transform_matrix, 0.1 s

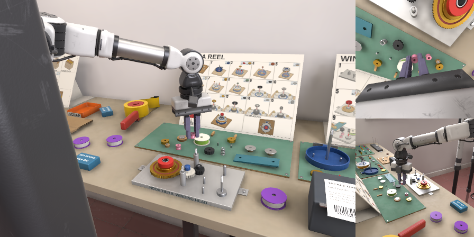R 744 -124 63, 0 -1 -100, -47 88 -1, 16. Base. Camera 44 -266 411, 89 24 -38, 24 -97 -5
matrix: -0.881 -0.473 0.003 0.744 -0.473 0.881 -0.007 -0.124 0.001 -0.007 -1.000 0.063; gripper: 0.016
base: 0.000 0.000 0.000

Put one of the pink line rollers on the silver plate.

matrix: -0.881 -0.474 -0.003 0.701 -0.474 0.881 -0.004 -0.138 0.004 -0.003 -1.000 0.091; gripper: 0.000
